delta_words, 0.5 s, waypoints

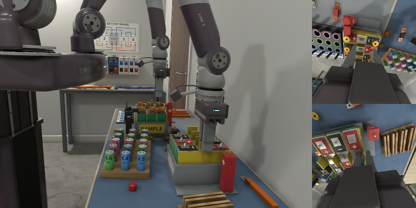R 140 231 560, -1 100 0, 11 0 -99, 15. L 17 170 1000, 0 100 0, 10 0 -99, 46. Base. Camera 349, 1 21 98, 100 -3 0

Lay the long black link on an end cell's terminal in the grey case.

R left 16 up 45 near 13 ccw 3 open 17 L right 0 tipaway 0
